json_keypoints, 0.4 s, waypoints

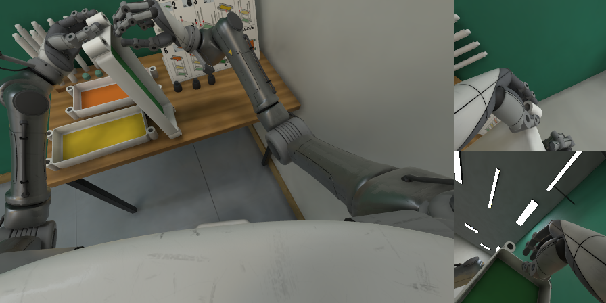R 576 184 331, -26 96 -10, -3 10 99, 11, tips 16 37 133, 27 65 135, 6 64 135, -11 46 62. L 633 258 336, 25 -94 24, -97 -26 0, 20, tips 15 -28 134, 26 -63 136, 7 -66 135, -11 -44 65. Base. Head -6 61. Camera 119 -5 589, 47 -5 -88, -10 -100 0
{"right": {"points": [607.4, 69.0, 343.2, 576.8, 182.8, 316.0, 576.1, 185.8, 346.4], "thumb": [16.4, 37.3, 133.3], "index": [27.0, 64.5, 135.0], "middle": [6.0, 63.7, 134.8], "ring": [-10.7, 46.1, 61.9]}, "left": {"points": [602.6, 370.8, 306.4, 613.5, 253.2, 335.7, 652.6, 263.8, 335.5], "thumb": [14.8, -27.9, 134.1], "index": [25.6, -62.7, 135.9], "middle": [7.1, -66.4, 135.3], "ring": [-10.9, -43.6, 65.0]}, "base": [0.0, 0.0, 0.000], "head": [-0.099, 1.070]}

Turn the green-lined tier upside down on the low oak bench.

{"right": {"points": [636.9, 14.2, 372.8, 607.3, 128.1, 340.9, 605.0, 131.4, 383.6], "thumb": [15.1, 31.3, 134.2], "index": [26.0, 70.6, 134.9], "middle": [7.0, 70.0, 135.0], "ring": [-10.6, 44.0, 70.4]}, "left": {"points": [602.4, 370.0, 306.2, 620.6, 254.3, 335.3, 645.4, 261.0, 335.3], "thumb": [15.8, -45.9, 129.1], "index": [23.7, -53.5, 132.8], "middle": [6.8, -58.2, 132.1], "ring": [-10.9, -45.2, 61.0]}, "base": [0.1, 0.0, 0.000]}
